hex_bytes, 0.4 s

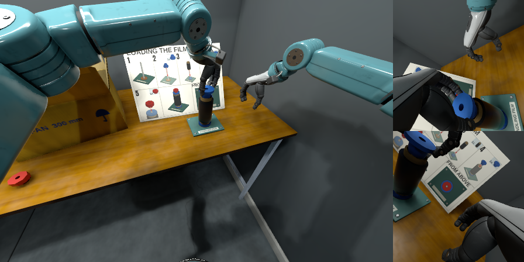R 218 290 472, 0 100 0, -44 0 90, 50, tips 15 14 125, 21 79 125, 4 80 126. L 40 217 448, -10 99 6, -56 0 -83, 48, tips 15 -13 124, 22 -75 125, 4 -76 125. Base. Camera 392, 0 69 72, 100 0 0

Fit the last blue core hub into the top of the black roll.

80080080080080080079D80080080080080080080080080081C7F28ED800800800A90800800800800800800800800800800800800
